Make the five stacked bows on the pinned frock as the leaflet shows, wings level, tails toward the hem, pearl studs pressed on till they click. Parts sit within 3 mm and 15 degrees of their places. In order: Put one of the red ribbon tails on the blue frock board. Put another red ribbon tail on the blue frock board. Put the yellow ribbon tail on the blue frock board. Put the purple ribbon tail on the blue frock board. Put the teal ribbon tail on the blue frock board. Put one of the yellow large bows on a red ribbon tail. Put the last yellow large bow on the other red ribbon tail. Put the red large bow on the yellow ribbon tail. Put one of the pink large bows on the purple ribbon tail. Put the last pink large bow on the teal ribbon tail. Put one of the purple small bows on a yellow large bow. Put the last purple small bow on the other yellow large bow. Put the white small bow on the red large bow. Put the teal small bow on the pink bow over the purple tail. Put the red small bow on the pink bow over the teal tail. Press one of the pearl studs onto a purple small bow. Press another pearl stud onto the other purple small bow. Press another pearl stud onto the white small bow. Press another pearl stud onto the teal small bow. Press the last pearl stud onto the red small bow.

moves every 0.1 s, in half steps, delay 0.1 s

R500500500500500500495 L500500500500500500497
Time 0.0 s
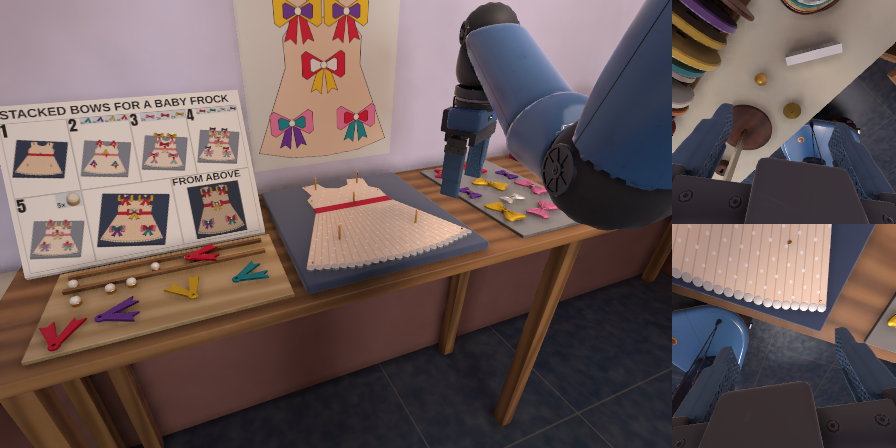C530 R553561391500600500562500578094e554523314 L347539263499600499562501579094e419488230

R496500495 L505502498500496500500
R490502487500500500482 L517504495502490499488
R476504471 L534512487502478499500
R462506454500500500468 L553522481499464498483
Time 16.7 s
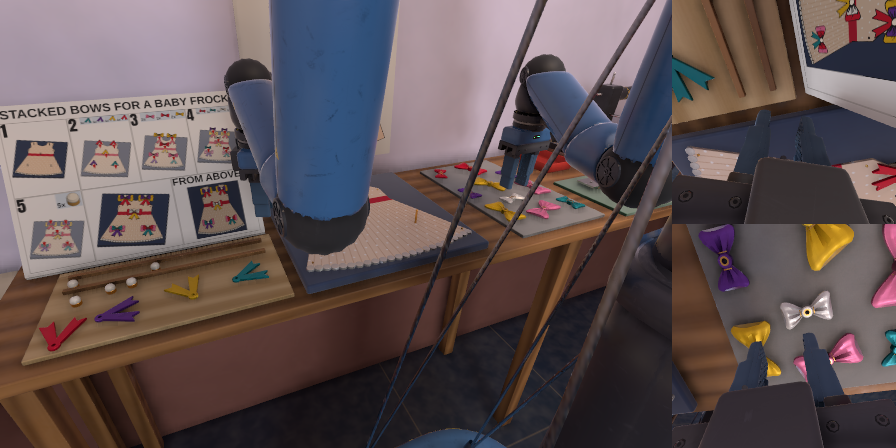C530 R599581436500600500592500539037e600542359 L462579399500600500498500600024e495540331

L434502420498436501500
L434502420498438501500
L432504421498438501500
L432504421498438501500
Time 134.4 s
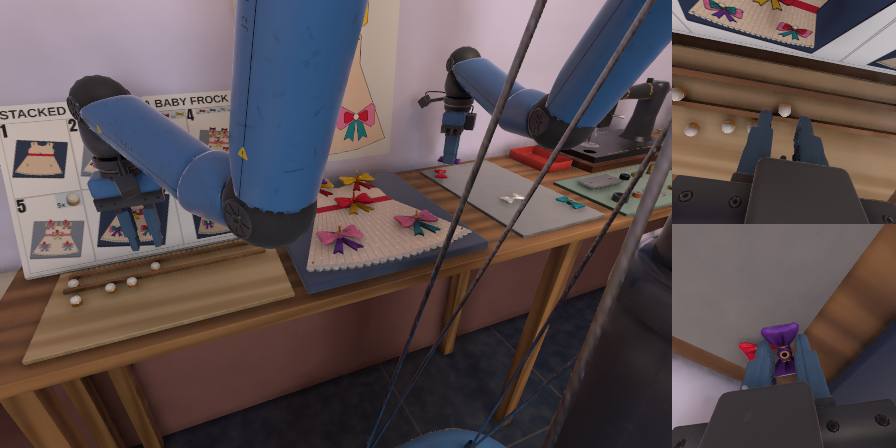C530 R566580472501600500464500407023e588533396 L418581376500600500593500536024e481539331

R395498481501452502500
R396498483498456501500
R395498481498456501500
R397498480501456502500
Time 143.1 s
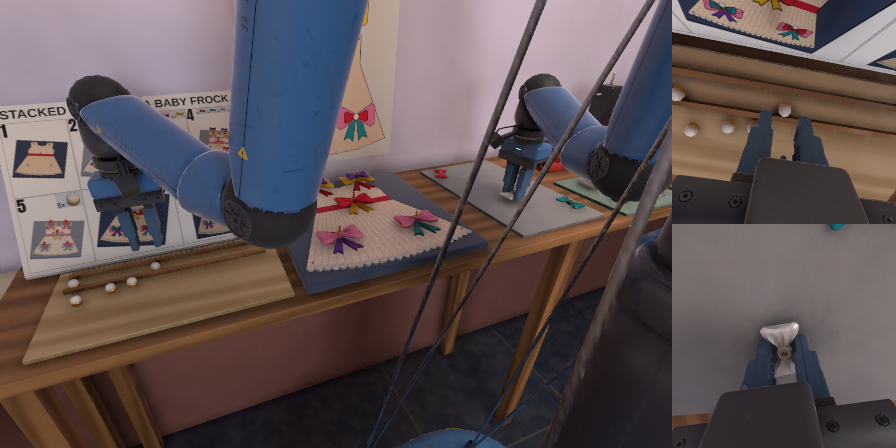C530 R604589443500600500546500411023e600541364 L418581376500600500593500536024e481539331

R458452495500502500500
R428472490
R410488490498504501500
R403496488
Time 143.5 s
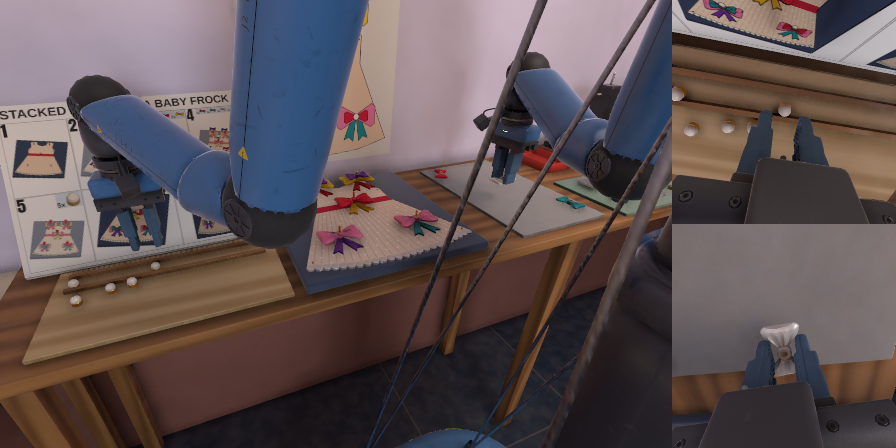C530 R593580442501600500545500411022e599541364 L418581376500600500593500536024e481539331

R401500489501504502500
R403500488501504502500
R403498488
R401498489499504503500
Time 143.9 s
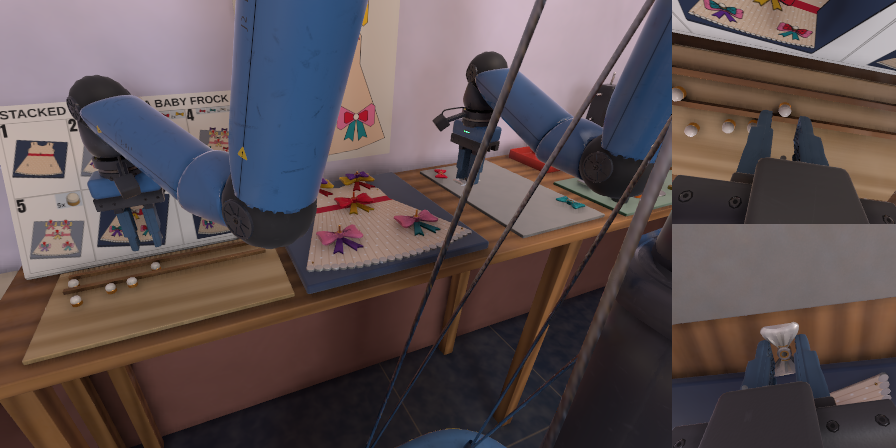C530 R571580439501600500542500409022e598541366 L418581376500600500593500536024e481539331

R401500489
R401500489500504500500
R401500489500504500500
R401498489
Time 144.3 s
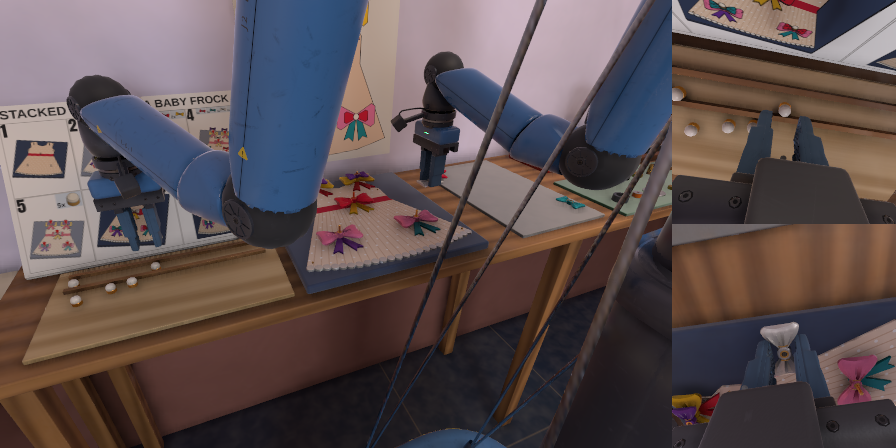C530 R546580436501600500539500408022e591540373 L418581376500600500593500536024e481539331

R401498489499504503500
R404498490
R411498492501502502500
R422500491501502502500
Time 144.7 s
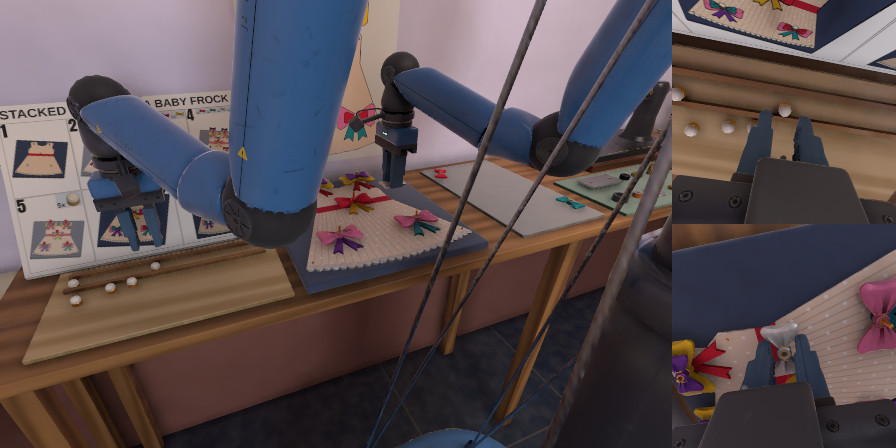C530 R525579434501600500538500407022e580538379 L418581376500600500593500536024e481539331

R444500492
R467498495500502500500
R486498498
hold
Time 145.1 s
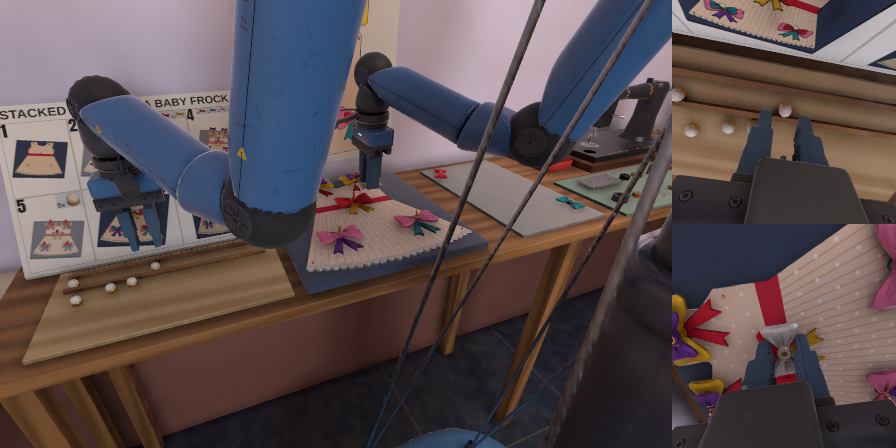C530 R516579433501600500536500407022e576536381 L417581376500600500593500536024e481539331

hold
hold
R500500500
R491502500
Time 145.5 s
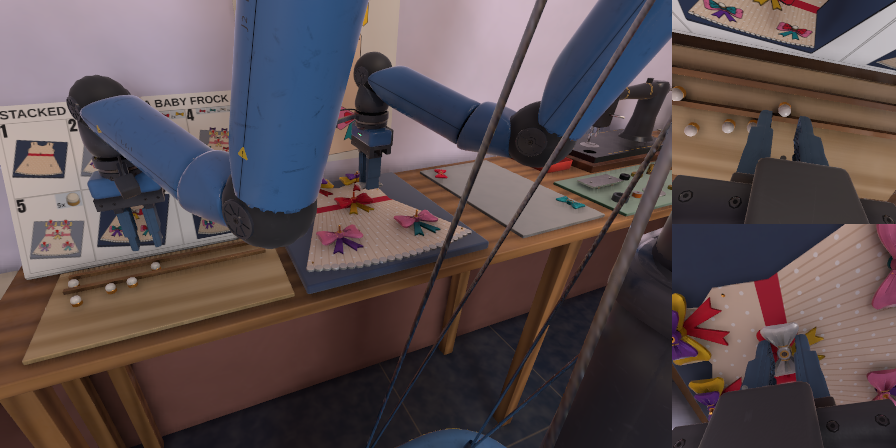C530 R517579433500600500536500407022e575536381 L418581376500600500593500536024e481539331

R479504498
R469504494
R462506493
R467508495
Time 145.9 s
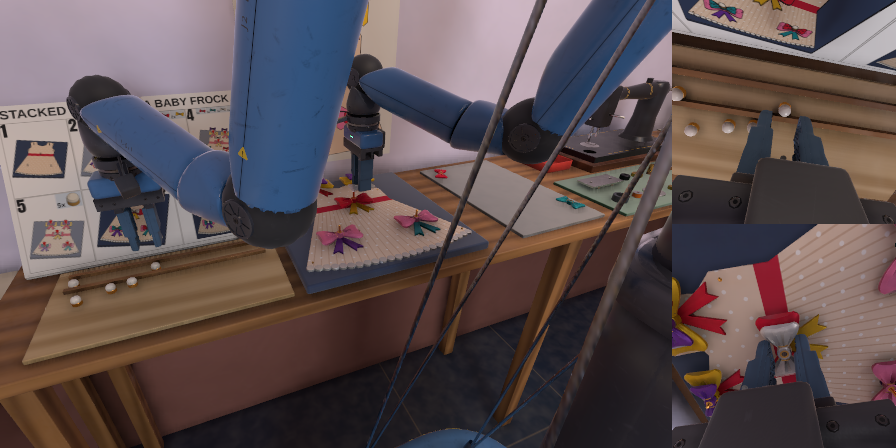C530 R511580432501600500536500407022e573535382 L418581376500600500593500536024e481539331

R484508498
R497508499
R502508499
R502508499
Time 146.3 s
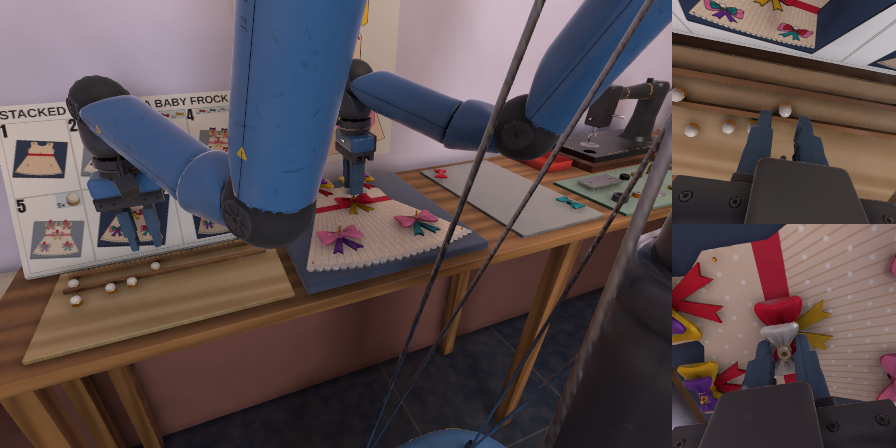C530 R508582432501600500536500407022e570534383 L417581376500600500593500536024e481539331

R502516499
R502520499
R502526499498500501500
R501518502
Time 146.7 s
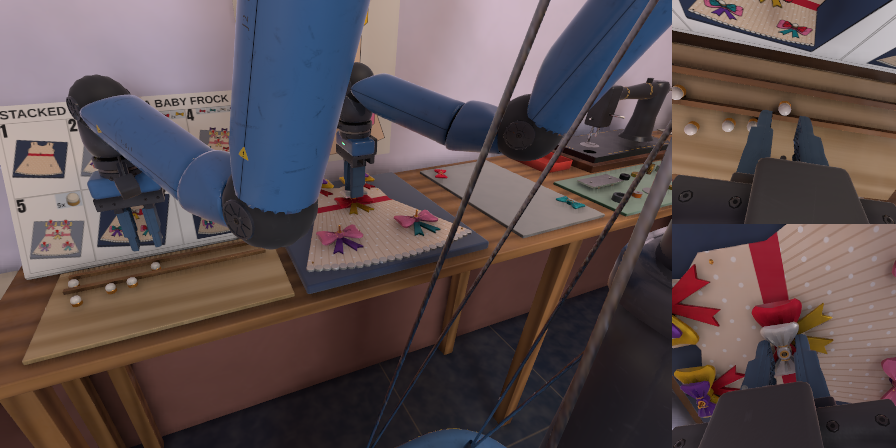C530 R508585432500600500536500407022e570534383 L418581376500600500593500536024e481539331

hold
hold
R500500500502500499514
R500500500500500500511
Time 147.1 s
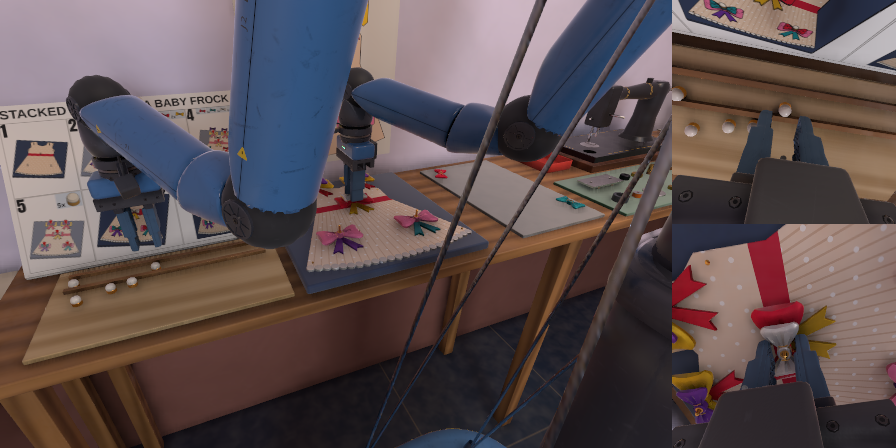C530 R508586432500600500536500407022e571534383 L418581376500600500593500536024e481539331

R500500500500500500500
hold
hold
hold
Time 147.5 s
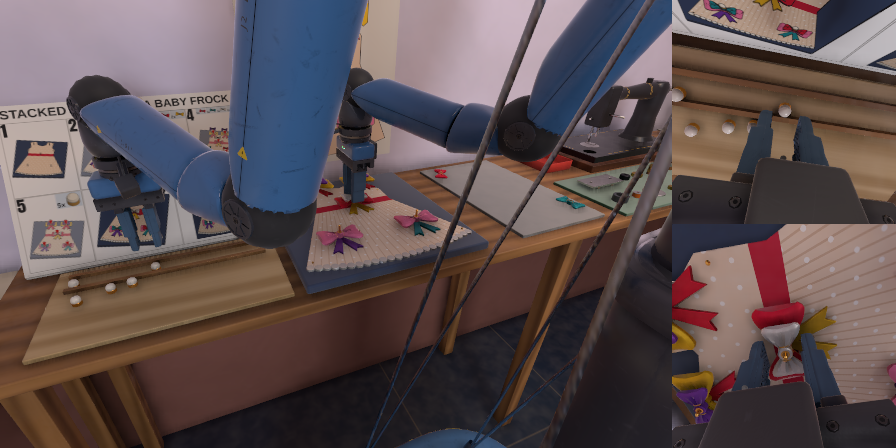C530 R508586432500600500536500407033e571534383 L417581376500600500593500536024e481539331

hold
hold
R500486500
R504472500500498500500
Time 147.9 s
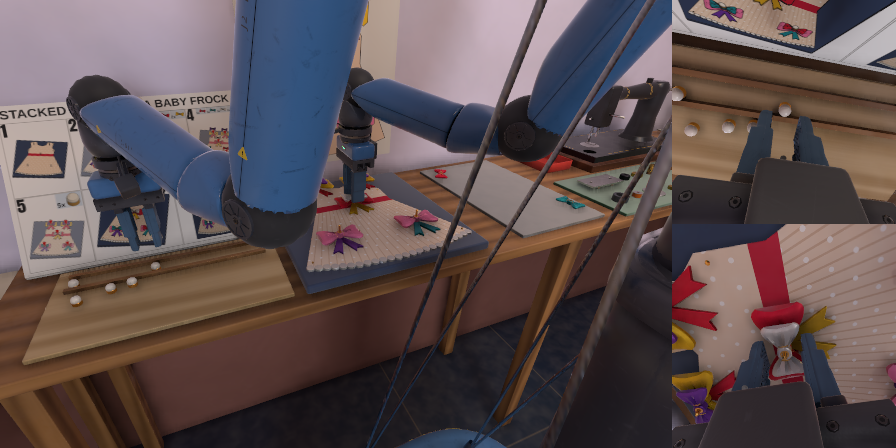C530 R508585432500600500536500407033e571534383 L418581376500600500593500536024e481539331

R529468500500490500500
R558474503500480500500
R583484505500472500500
R600496504500466500500
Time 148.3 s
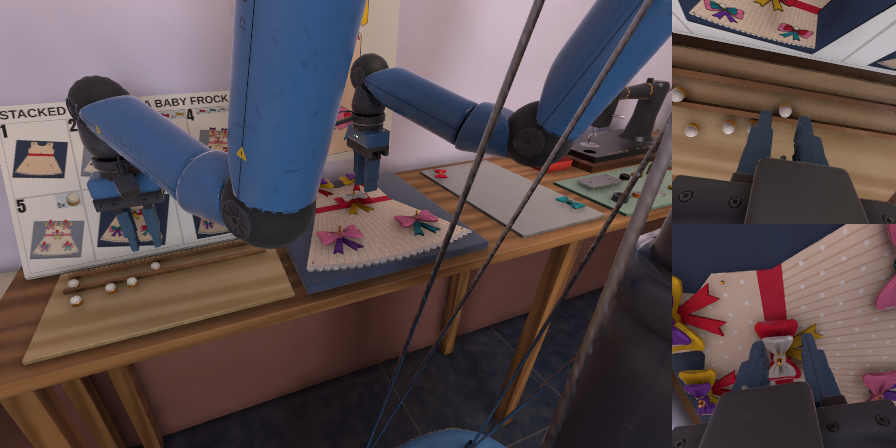C530 R517579432500600500546501411033e575536381 L417581376500600500593500536024e481539331

R606500503500462500500
R607500505499462498505
R607500505499464498500
R607502505499464498500
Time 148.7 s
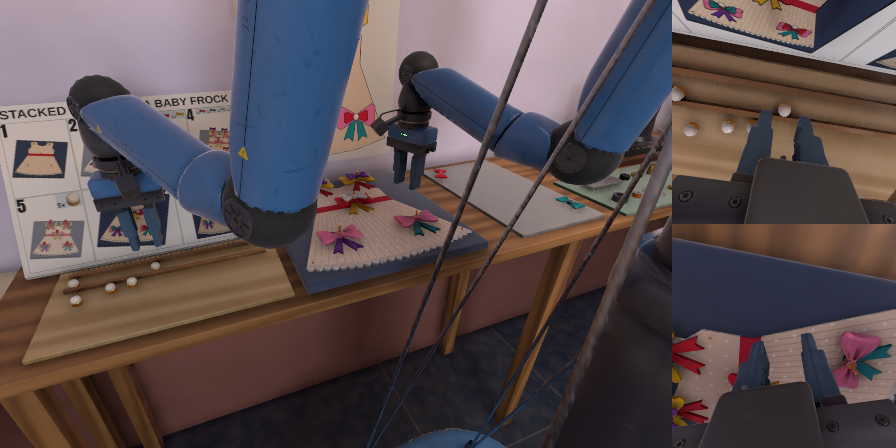C530 R544579433499600500572500430033e591540372 L418581376500600500593500536024e481539331

R607502505501462497500
R607500505502462499497
R607500505500462500500
R607500505499462498500
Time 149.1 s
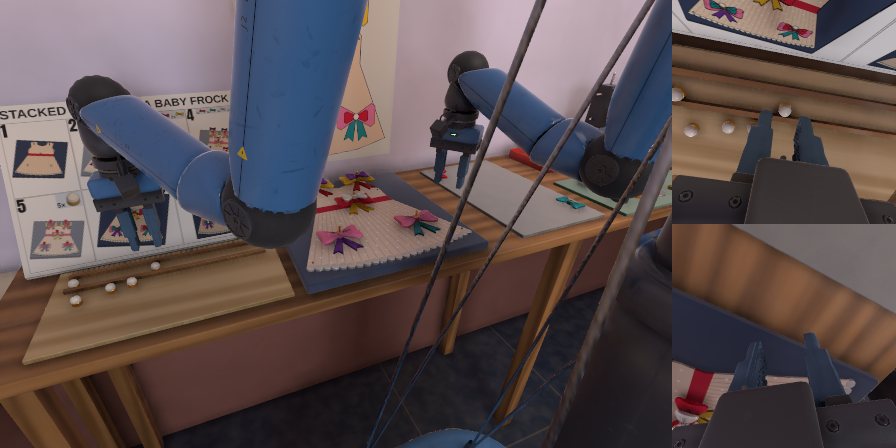C530 R564579434499600500587501451037e597541365 L418581376500600500593500536024e481539331

R607500505501462497500
R608502507501462497500
R608504507501462497500
R608502507501464497500
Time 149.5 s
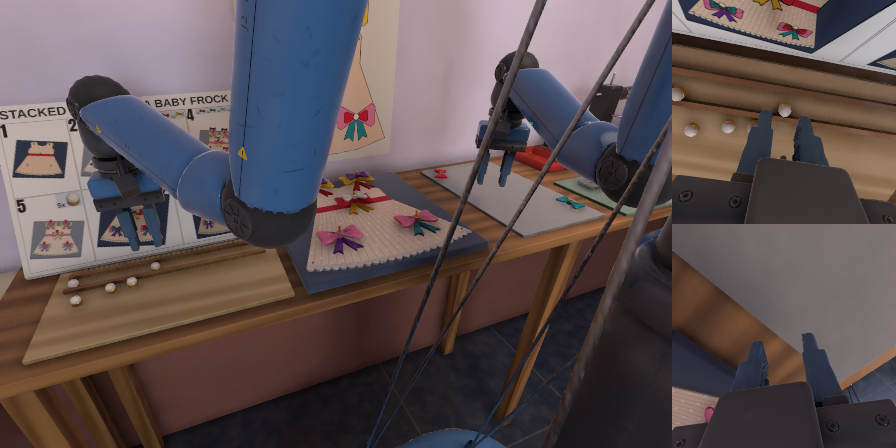C530 R591579435499600500598501482035e600542358 L418581376500600500593500536024e481539331

R607504505501464497500
R607504505501464497500
R608504507499464498500
R608506507499464498500
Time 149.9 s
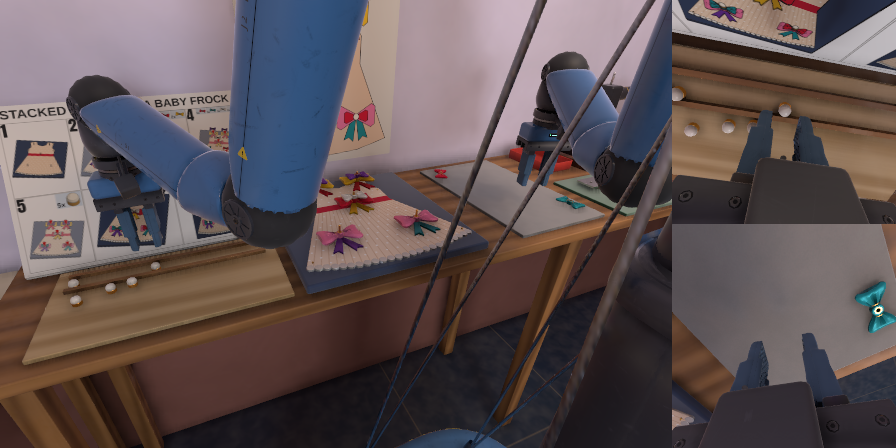C530 R612580436499600500600501506035e599542359 L418581376500600500593500536024e481539331

R602506507501466497500
R589504504501470497500
R565502504499478498500
R539502504499486498500
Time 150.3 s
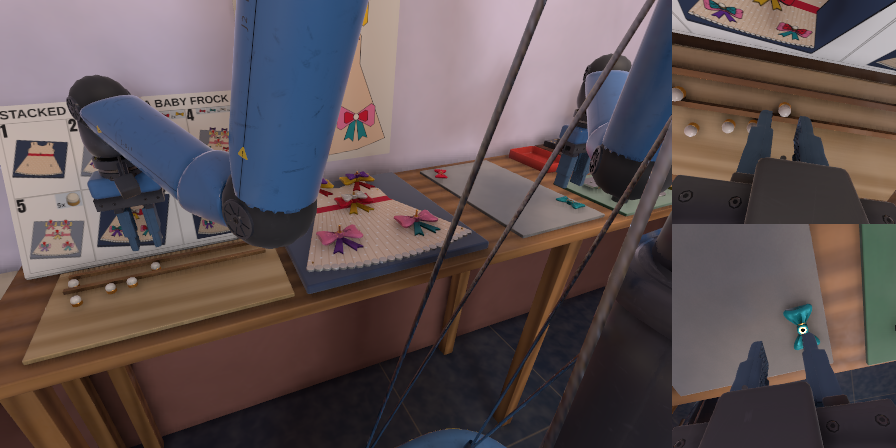C530 R632581437499600500595501530035e601541365 L418581376500600500593500536024e481539331

R519500503
R506498499501498497500
hold
hold
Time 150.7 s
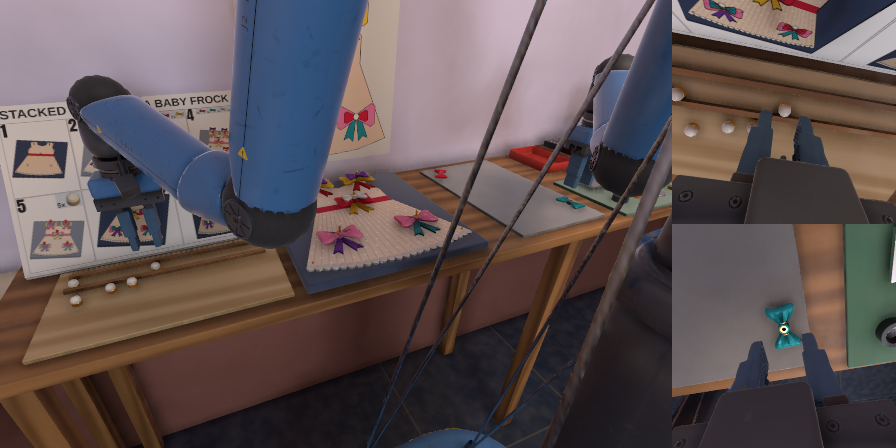C530 R636581437500600500594500535035e603541367 L418581376500600500593500536024e481539331

R501512502
R501526502500498500500
R500540500500496500500
R500546500500496500500
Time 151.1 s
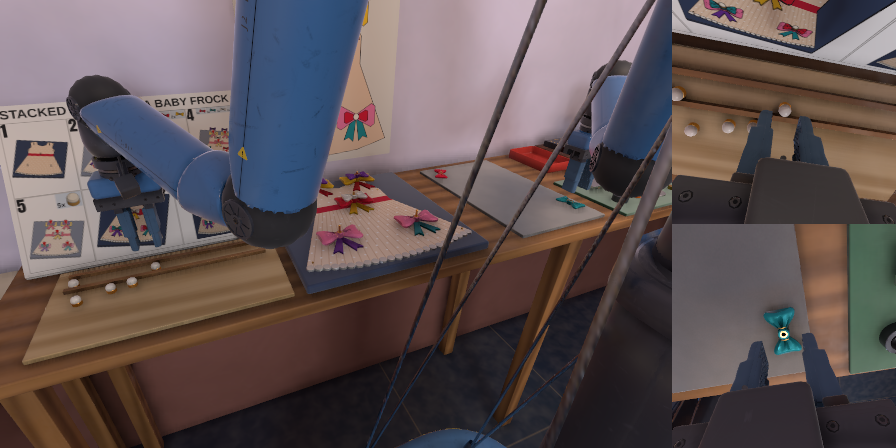C530 R636585437500600500593500536035e602541366 L418581376500600500593500536024e481539331

R499540498
R499528498
R500514500
R500504500
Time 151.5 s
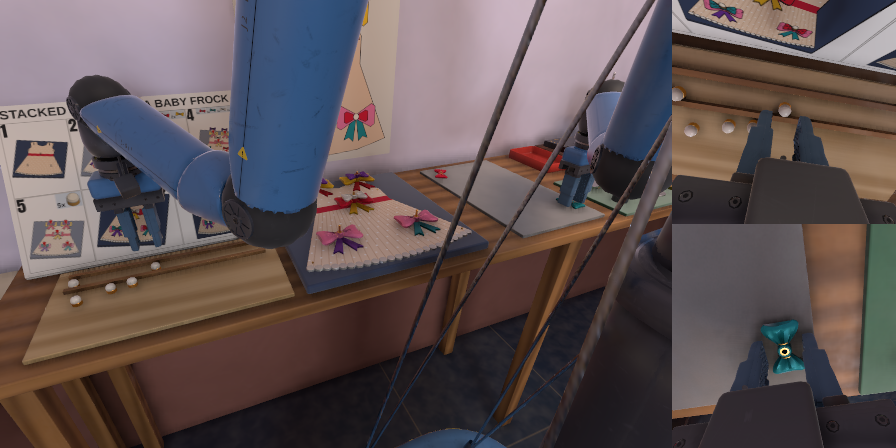C530 R636593437500600500593500537035e602541365 L418581376500600500593500536024e481539331

hold
R500500500500500500465
hold
hold
R500498500
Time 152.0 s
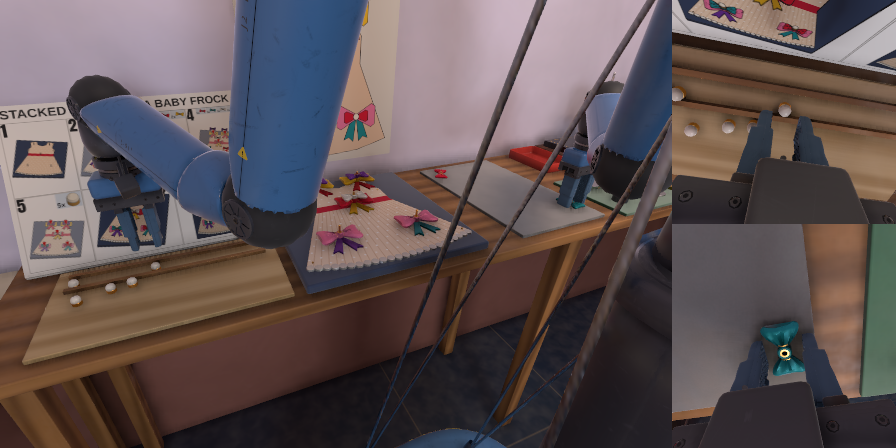C530 R636593437500600500593500537030e602541365 L418581376500600500593500536024e481539331

hold
hold
hold
hold
R500486500
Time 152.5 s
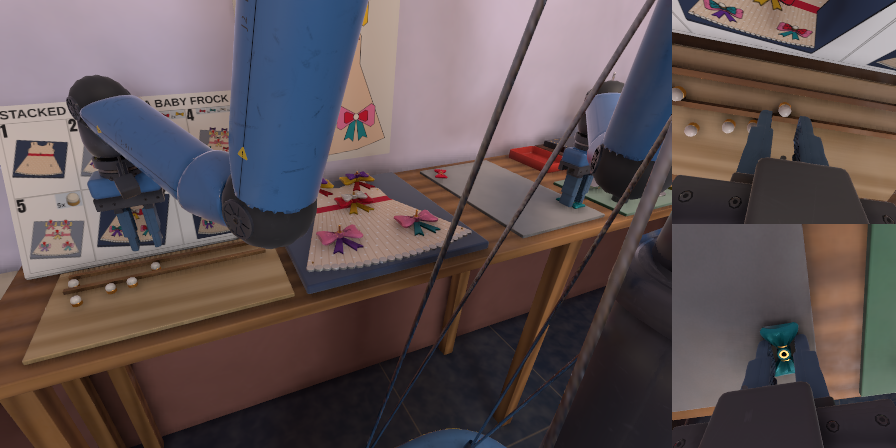C530 R636593437500600500593500537022e602541365 L418581376500600500593500536024e481539331

R500470500
R492448497
R477436493500502500500
R449454483500516500500
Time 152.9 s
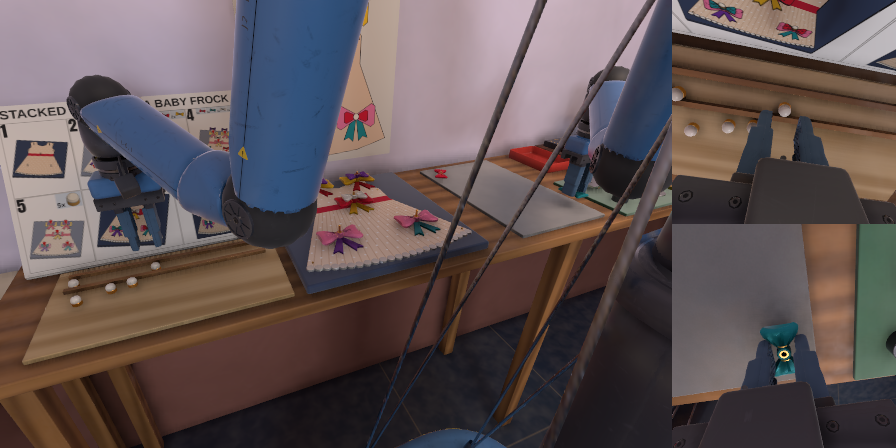C530 R635585437500600501593500537022e602541365 L418581376500600500593500536024e481539331

R421478474498532501500
R404494471498538501500
R398498469501538502500
R396500468501536502500
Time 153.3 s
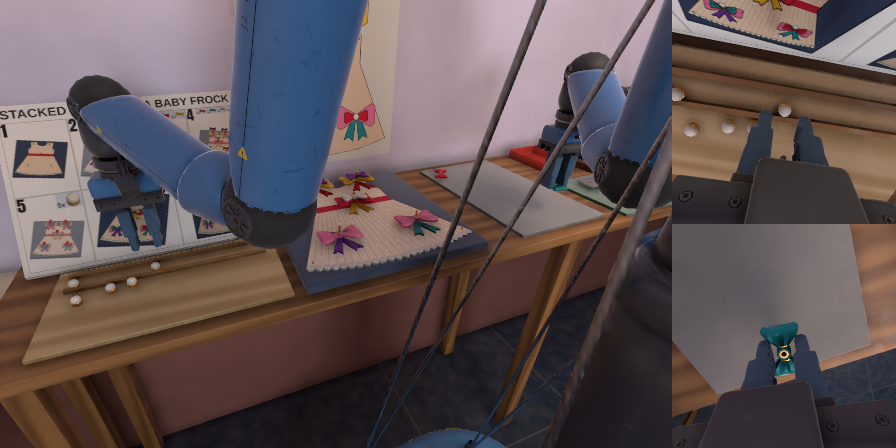C530 R617580431501600500599499514022e599542358 L418581376500600500593500536024e481539331

R395502466499536503500
R397502465499536503500
R398500467499536503500
R396500468501538502500
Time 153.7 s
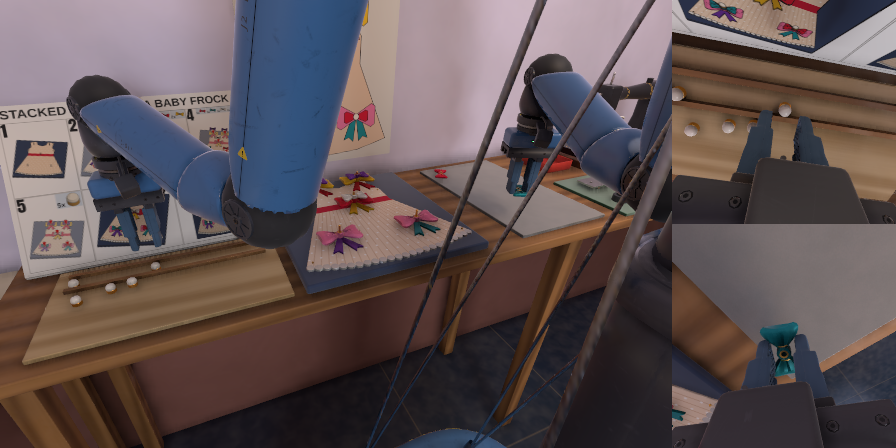C530 R591580423501600500599499483022e602540347 L418581376500600500593500536024e481539331

R396500468499538503500
R396500468499536503500
R396500468499536503500
R396500468499540503500
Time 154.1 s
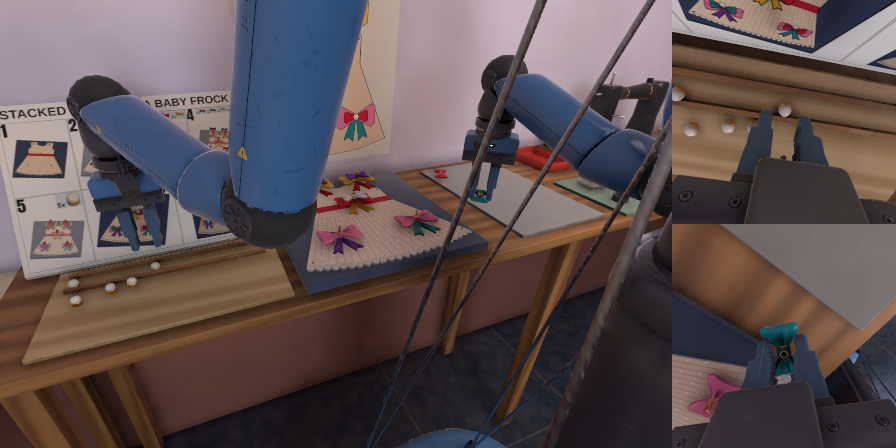C530 R571580417501600500591499460022e606540347 L418581376500600500593500536024e481539331

R398500467499540503500
R397500469499538503500
R396500468499534503500
R396498468498534501500
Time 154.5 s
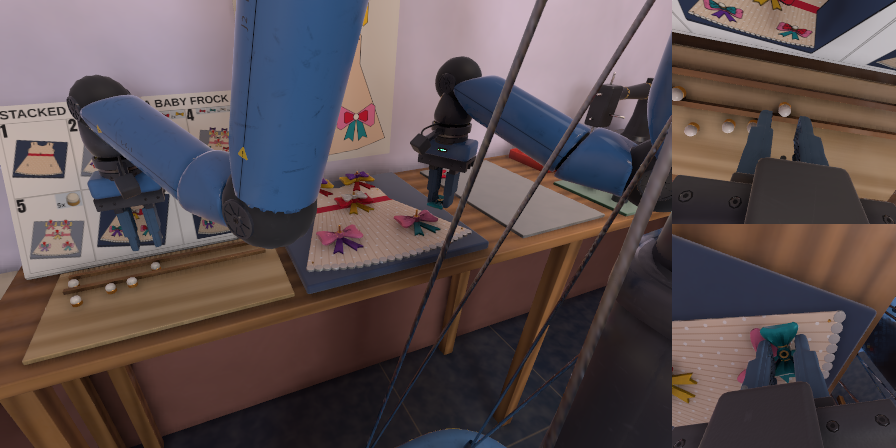C530 R545579409500600500574500433022e603541358 L418581376500600500593500536024e481539331

R396498468498536501500
R396500468501538502500
R396500468501536502500
R404498471499534503500
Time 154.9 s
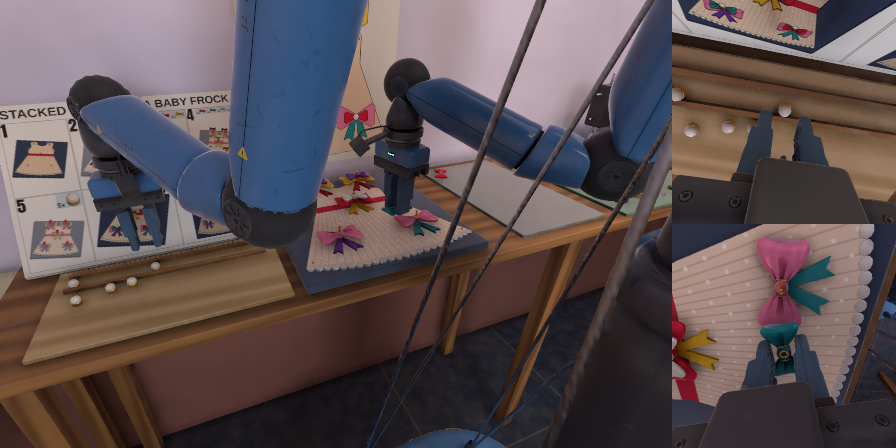C530 R525579403501600501555500417022e594541364 L418581376500600500593500536024e481539331

R414498475499530503500
R436500480498522501500
R462500488500514500500
R482500495
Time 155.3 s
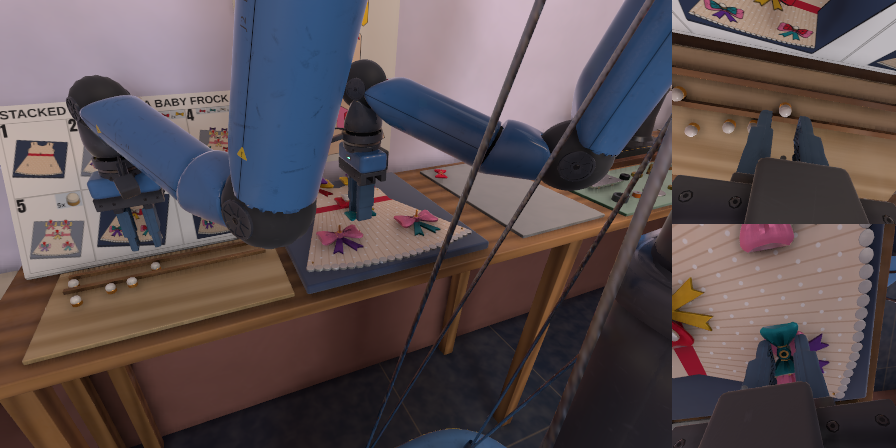C530 R509579398501600500538500407022e581539368 L417581376500600500593500536024e481539331

hold
hold
hold
R487502495
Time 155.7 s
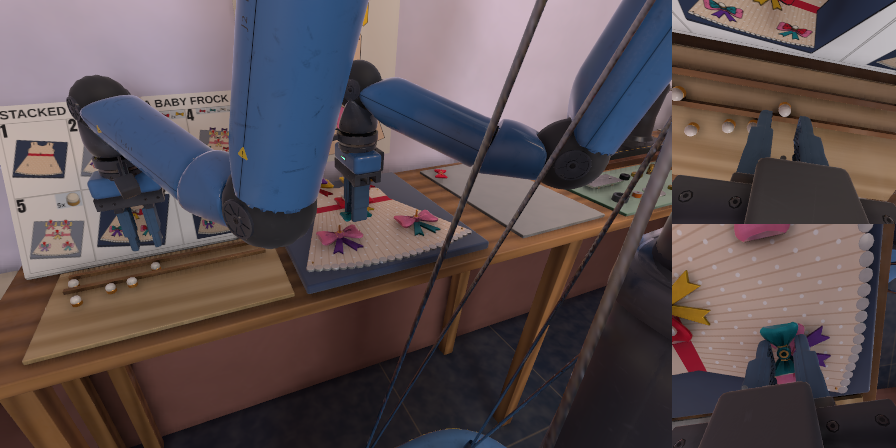C530 R508579397500600500536500407022e580539368 L418581376500600500593500536024e481539331

R474504490
R466506487
R465508485
R478508490
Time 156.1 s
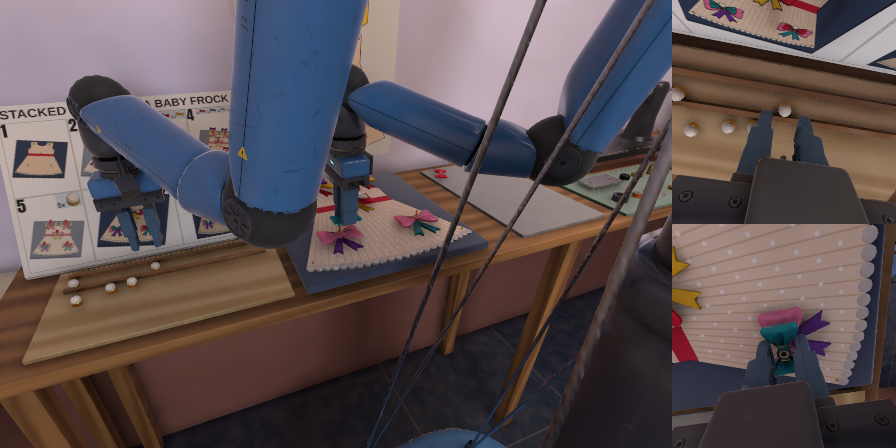C530 R502581395501600500536500407022e576538369 L417581376500600500593500536024e481539331

R494508496
R500508500
R502508499
R500510500
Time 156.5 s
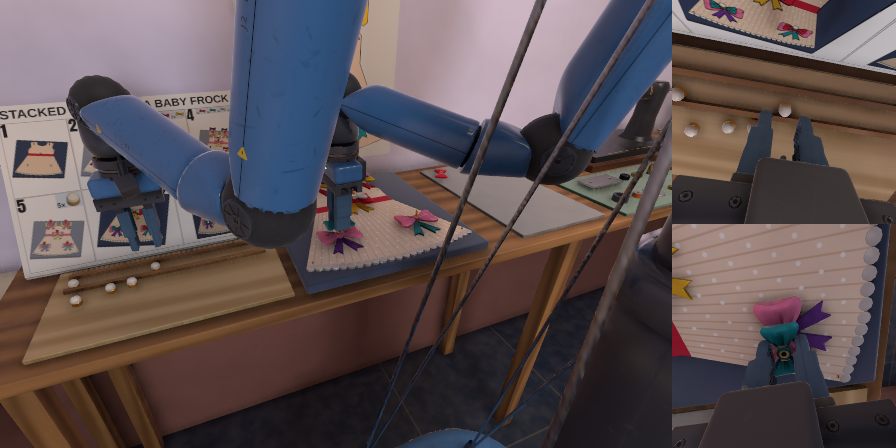C530 R500582394500600500536500407022e574537369 L418581376500600500593500536024e481539331

R500514500
R500514500
R500510500
R500504500
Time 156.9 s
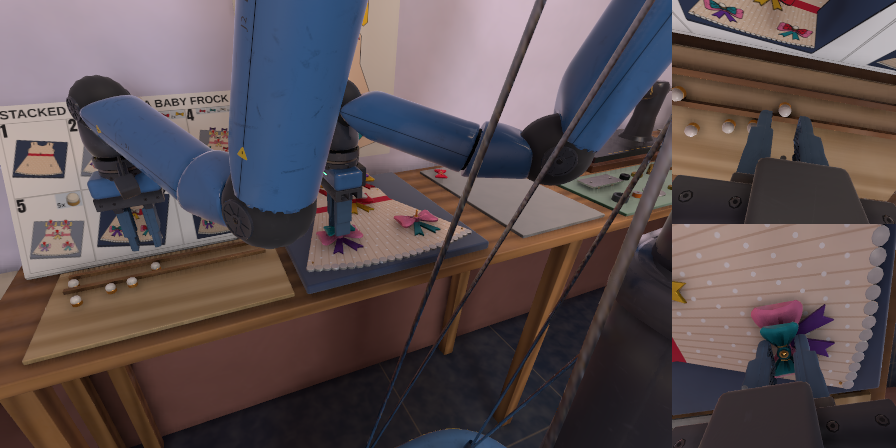C530 R500585394500600500536500407022e575538369 L417581376500600500593500536024e481539331

hold
hold
R500500500500500500515
R500500500500500500512
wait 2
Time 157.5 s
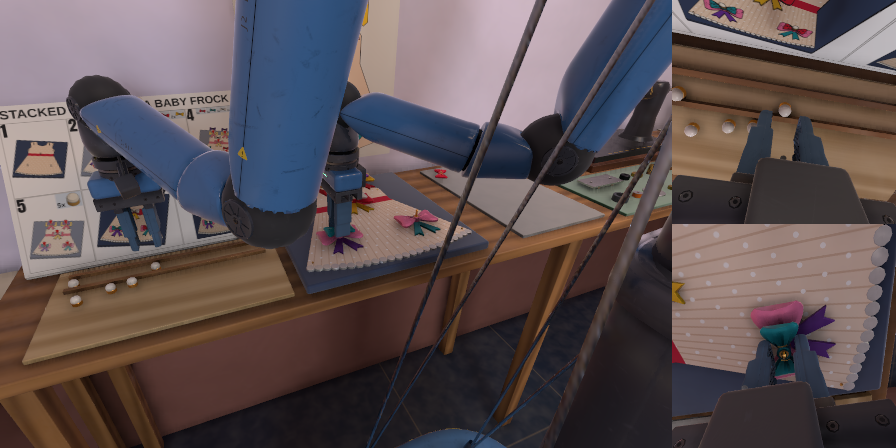C530 R500586394500600500536500407023e575538369 L418581376500600500593500536024e481539331

hold
hold
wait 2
R502486499
R503474503
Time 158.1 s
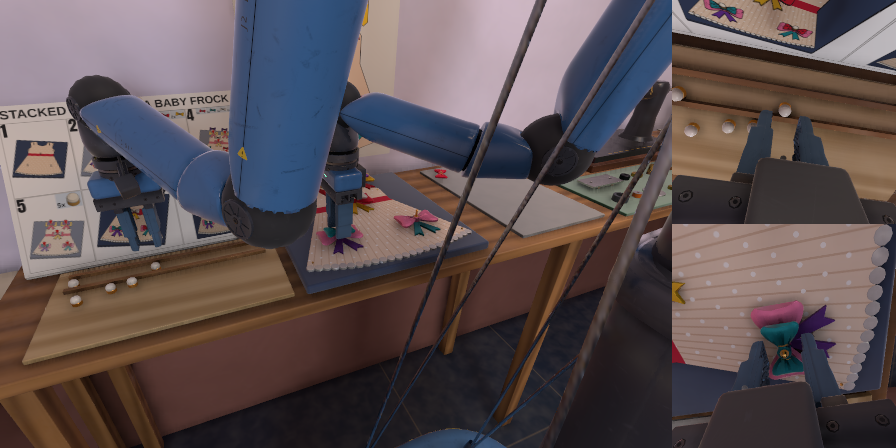C530 R500585394500600500536500407034e575538369 L418581376500600500593500536024e481539331

R518470520500494500500
R535472544500486500500
R553484564500480500500
R563496577500474500500
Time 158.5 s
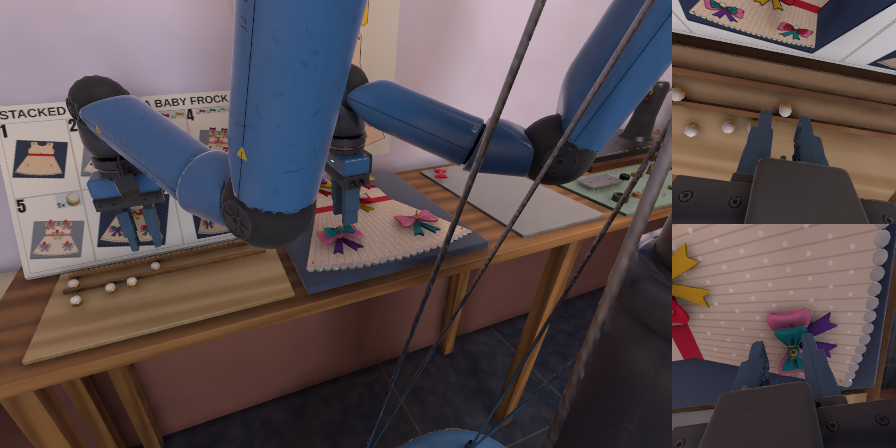C530 R504580399500600500541500409034e576538370 L417581376500600500593500536024e481539331

R566500580500472500500
R566500580500474500504
R564500581499474498500
R565500583501474497500
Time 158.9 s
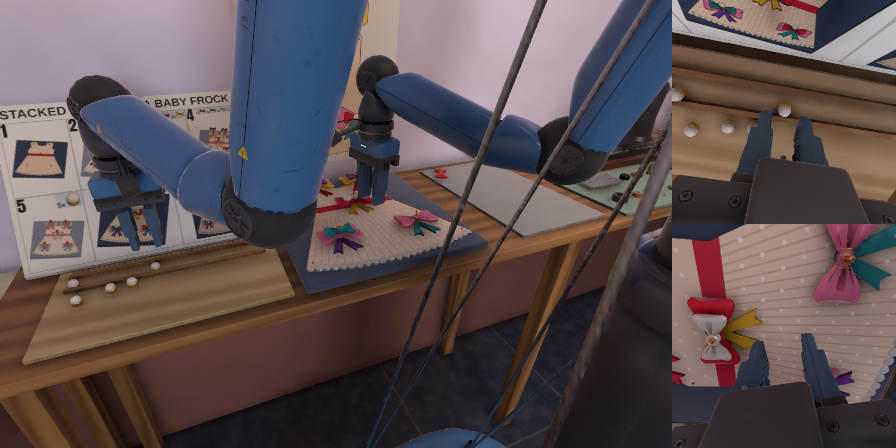C530 R518579417499600500559500419034e582539373 L418581376500600500593500536024e481539331

R565500583502474499500
R565500583502472499500
R565500583502472499500
R565500583502474499500
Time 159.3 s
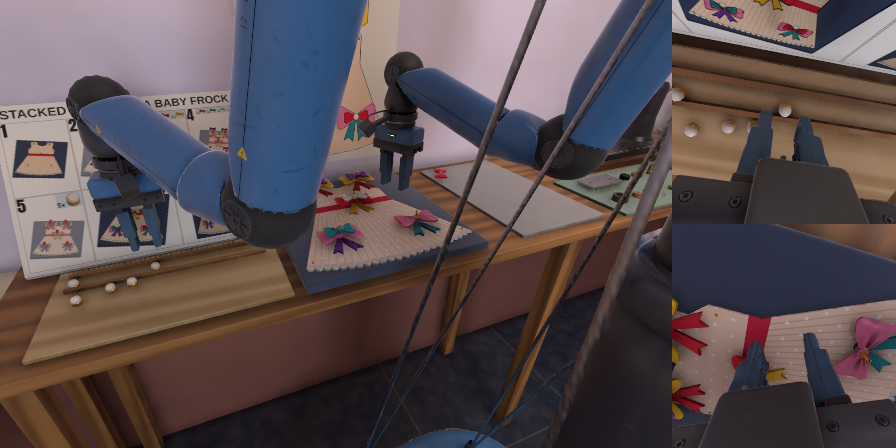C530 R533579435500600499574500433038e585539377 L417581376500600500593500536024e481539331

R564500581502474499500
R564500581502472499503
R565502583500472500500
R565504583500474500500
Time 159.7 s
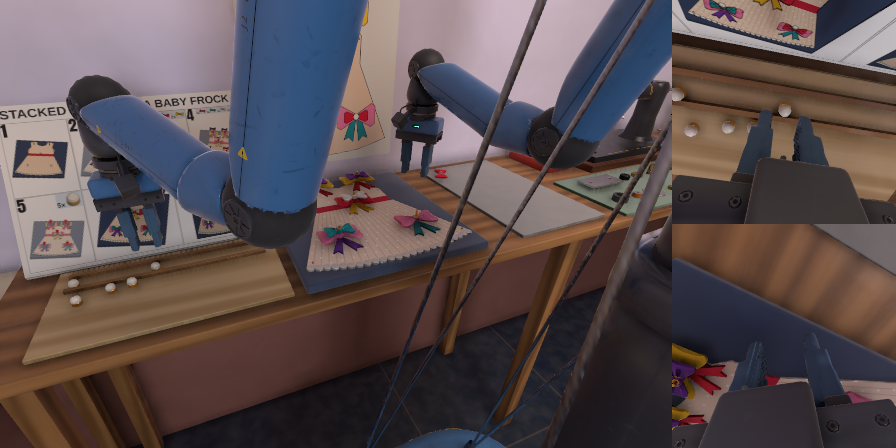C530 R549580455500600500588500452038e586536388 L418581376500600500593500536024e481539331

R566504580502474499500
R564504579502474499495
R560504576502476499500
R553502566501480497500
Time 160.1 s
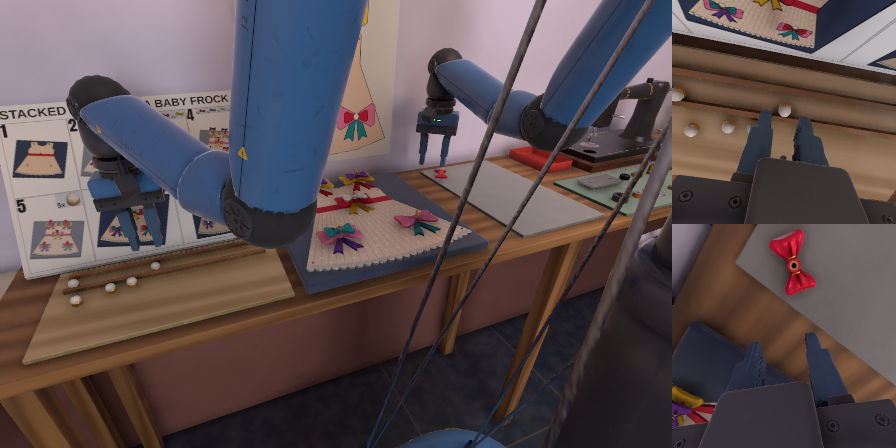C530 R564581473499600499596501471041e588532399 L418581376500600500593500536024e481539331

R538502546501484497505
R521500528502490499500
R510500513
hold
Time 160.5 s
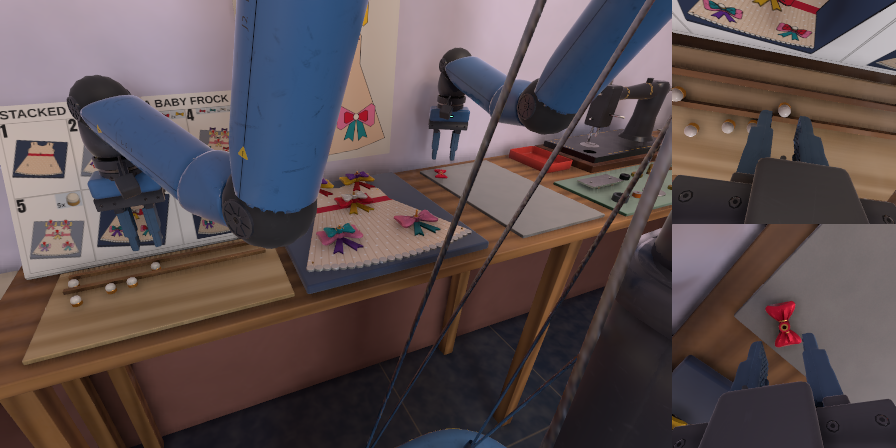C530 R571581482500600500598500481036e589529405 L418581376500600500593500536024e481539331

R500498500500500500500
hold
hold
hold
R499512498
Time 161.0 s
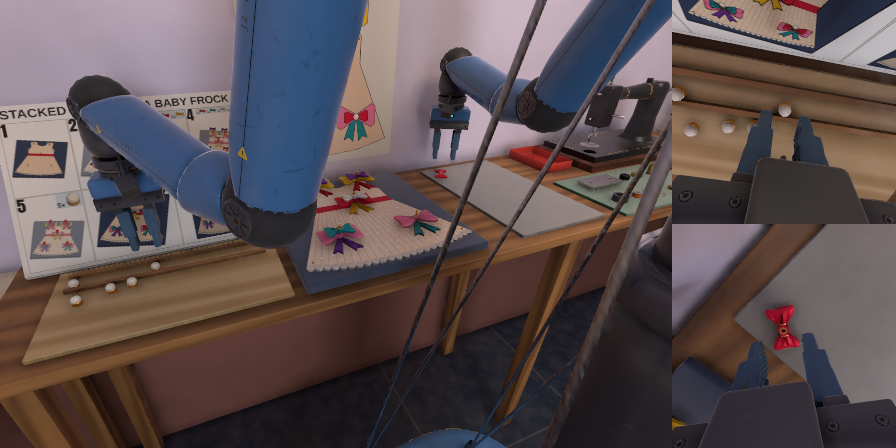C530 R571581483500600500598500481036e589529405 L418581376500600500593500536024e481539331

R499526498
R499538498
R499544498
R500540500
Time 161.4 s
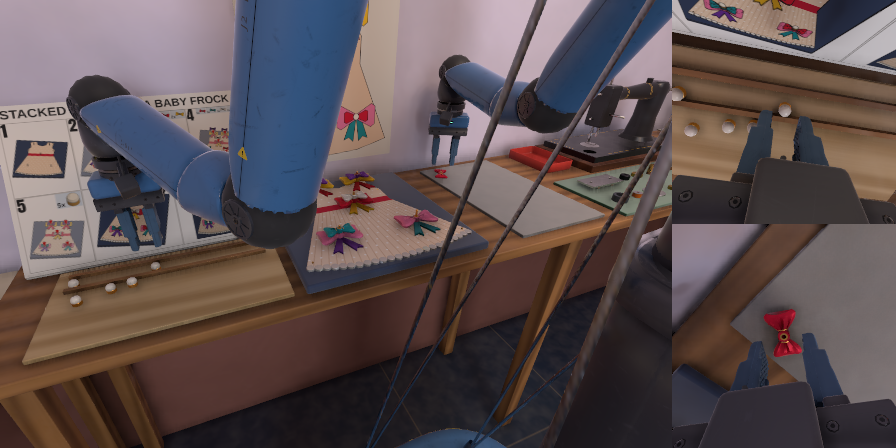C530 R571586482500600500598500481036e589529405 L418581376500600500593500536024e481539331

R500530500
R500514500
hold
hold
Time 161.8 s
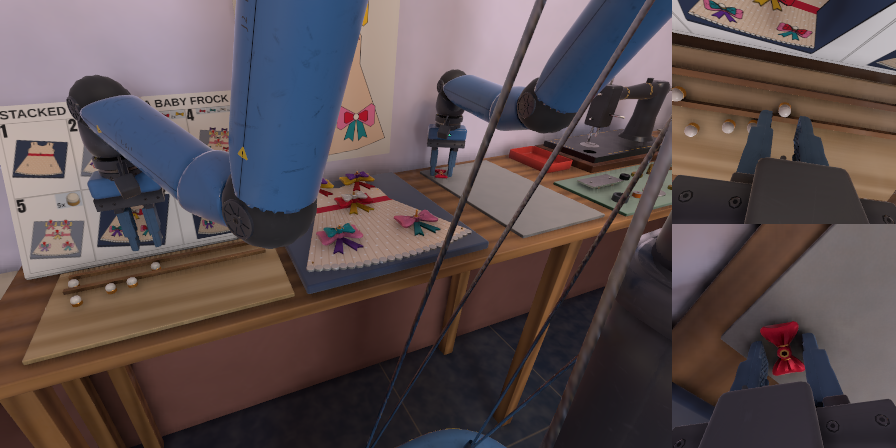C530 R571593482500600500598500481036e589529405 L418581376500600500593500536024e481539331

R502500499500500500464
hold
R500500500
hold
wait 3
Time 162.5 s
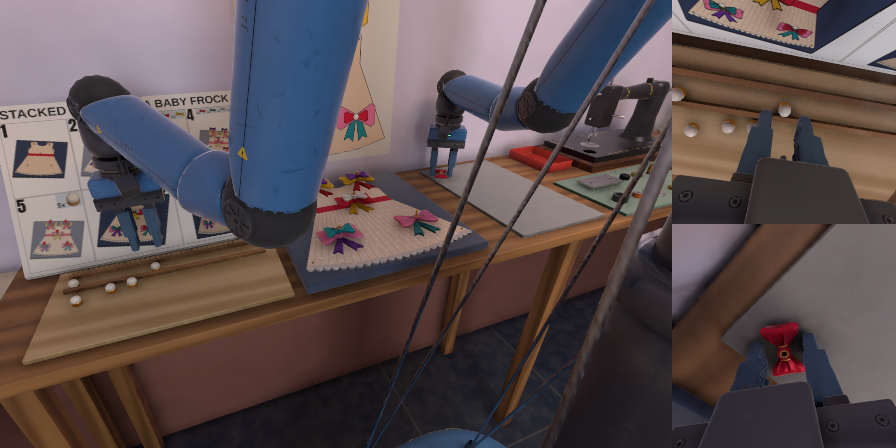C530 R571593482500600500598500481036e589529405 L418581376500600500593500536024e481539331

hold
hold
hold
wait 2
R500486500
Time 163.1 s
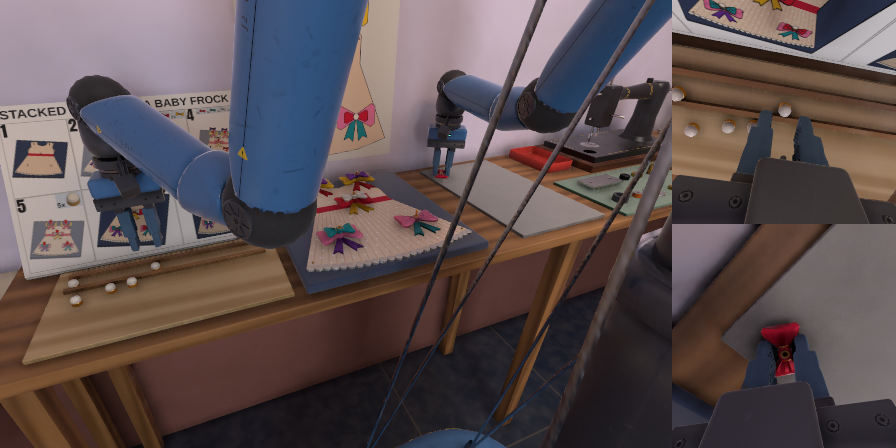C530 R571593482500600500598500481022e589529405 L418581376500600500593500536024e481539331

R499470498
R497450493
R494436481500504500500
R483452453500520500500
